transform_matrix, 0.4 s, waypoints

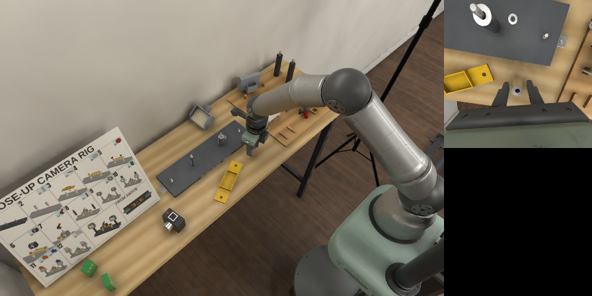R 540 104 38, 0 0 -100, 26 -96 0, 37. Base. Camera 85 679 1060, 42 -39 -82, -67 -74 1
matrix: 0.964 0.265 0.003 0.540 0.265 -0.964 0.000 0.104 0.003 0.000 -1.000 0.038; gripper: 0.037
base: 0.000 0.000 0.000

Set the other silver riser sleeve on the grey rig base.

matrix: 0.964 0.264 0.007 0.540 0.264 -0.964 0.005 0.104 0.008 -0.003 -1.000 0.039; gripper: 0.010
